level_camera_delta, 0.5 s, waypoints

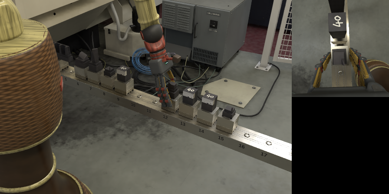R 103 727 1111, 29 94 -20, -55 0 -83, 67. Base. Camera 1378, 0 55 84, 100 0 0

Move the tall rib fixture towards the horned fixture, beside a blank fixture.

R473405519500500500521 B500500500
